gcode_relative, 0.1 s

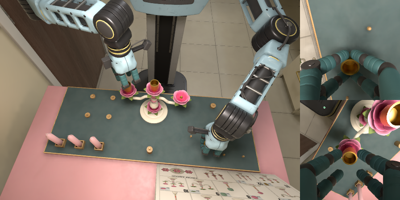R 451 -117 218, 0 0 -100, 82 58 0, 22, tips 19 -19 131, 19 19 131, -19 19 131, -19 -19 131. L 597 178 66, 0 0 -100, -100 9 0, 0, tips 19 8 130, 19 -9 129, -19 -7 130, -19 7 130. Base. Camera 783 -6 696, -48 -5 -87, -9 100 -1

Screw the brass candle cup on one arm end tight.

T1 G91 G1 X0.0 Y0.0 Z0.0 A0.0 B0.0 C0.0 S22.2
T2 G91 G1 X-0.1 Y0.0 Z0.6 A0.0 B0.0 C0.0 S0.0
